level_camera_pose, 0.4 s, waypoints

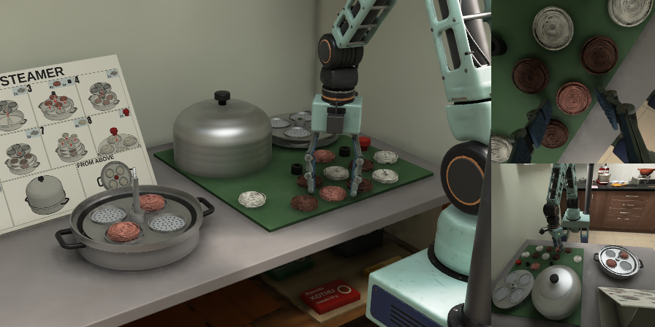R 180 599 1286, 0 100 0, 98 0 -19, 72. Base. Camera 636, 0 40 92, 100 0 0
R545650571500600500598500481072 B500500500

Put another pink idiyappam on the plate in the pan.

R545650571500600500598500481051
